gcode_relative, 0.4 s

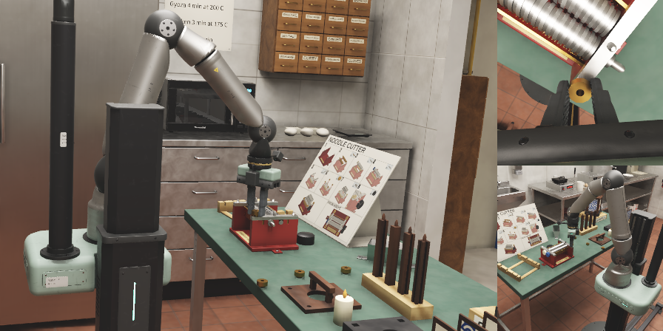R 18 -376 960, 0 0 -100, -80 -60 0, 23. Camera -1562 329 1407, 90 -38 -18, -38 -92 7

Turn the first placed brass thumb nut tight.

G91 G1 X0.6 Y-0.2 Z-0.2 A0.0 B0.0 C-25.8 S0.2
